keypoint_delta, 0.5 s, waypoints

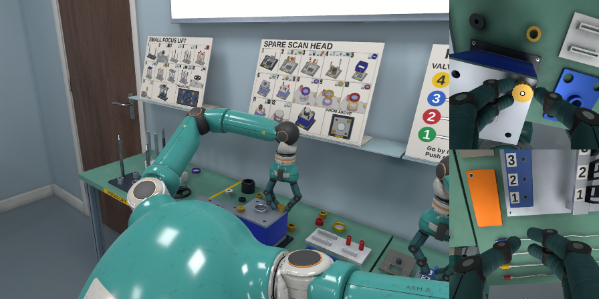R 455 494 598, 0 100 1, 75 0 -66, 7, tips 0 -13 146, 12 12 147, -12 12 147. L 181 520 928, 0 100 -1, 88 0 -48, 23, tips 0 21 145, 12 -19 146, -12 -20 146. Base. Camera 651, 0 34 94, 100 0 0

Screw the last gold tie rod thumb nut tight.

R500500500503500497497500502t500501500i500499500m500500500 L500499501494501545507501458t500499500i500501500m500501500 B500500500
